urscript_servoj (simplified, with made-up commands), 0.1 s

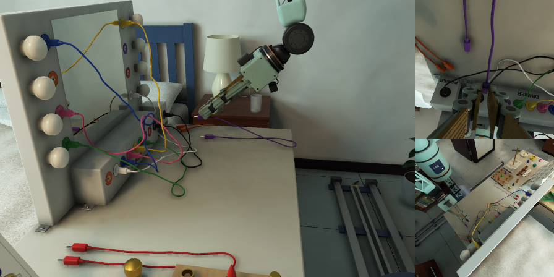R joints 18 64 133 -19 -66 -7, 772 -139 120, 77 6 -64, -8 100 0, 12. Torso joints 327. Camera 585 869 479, 17 -90 -41, -98 -17 -2
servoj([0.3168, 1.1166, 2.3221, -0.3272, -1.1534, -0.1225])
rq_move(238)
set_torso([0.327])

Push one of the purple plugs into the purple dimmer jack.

servoj([0.2233, 1.0725, 2.3071, -0.2203, -1.1068, -0.0779])
rq_move(255)
